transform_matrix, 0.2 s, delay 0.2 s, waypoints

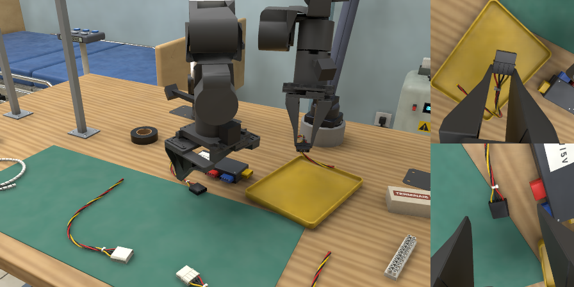R 341 -102 46, -3 -2 -100, -98 19 2, 75. L 260 62 115, 26 11 -96, 37 -93 -1, 22. Camera 805 279 393, -72 -53 -45, -59 81 0
right matrix: -0.185 -0.982 -0.026 0.341 -0.982 0.186 -0.018 -0.102 0.022 0.022 -1.000 0.046; gripper: 0.075
left matrix: 0.892 0.374 0.255 0.260 0.358 -0.927 0.109 0.062 0.277 -0.006 -0.961 0.115; gripper: 0.022

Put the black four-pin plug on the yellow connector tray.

right matrix: -0.193 -0.981 -0.009 0.333 -0.981 0.193 0.004 -0.126 -0.002 0.009 -1.000 0.101
left matrix: 0.893 0.377 0.246 0.260 0.360 -0.926 0.112 0.063 0.270 -0.011 -0.963 0.044; gripper: 0.013
